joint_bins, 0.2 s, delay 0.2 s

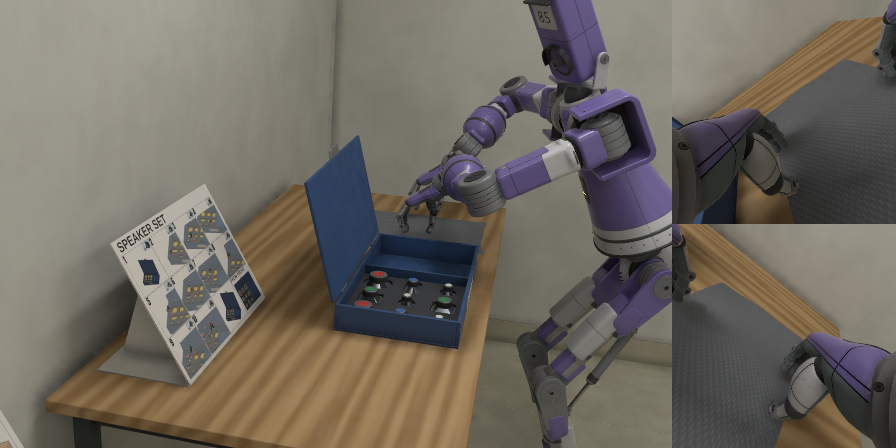R joints 117 80 -124 128 24 -54 87, 424 -313 43, 0 0 -100, 98 -19 0, 48, tips 15 16 124, 21 78 125, 4 78 125, -12 79 122. L joints 90 10 -90 102 26 -84 82, 464 -104 43, 0 -1 -100, -98 19 0, 48, tips 15 -15 124, 21 -78 125, 4 -78 125, -12 -79 122. Torso joints 411. Base. Camera 648 2037 771, 2 -95 -32, -100 -4 4

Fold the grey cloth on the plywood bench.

123 126 128 124 124 131 134 127 128 128 128 128 128 128 128 128 128 128 128 128 125 128 127 125 125 131 128 128 128 128 128 128 128 128 128 128 128 128 128 128 128 128 128 128
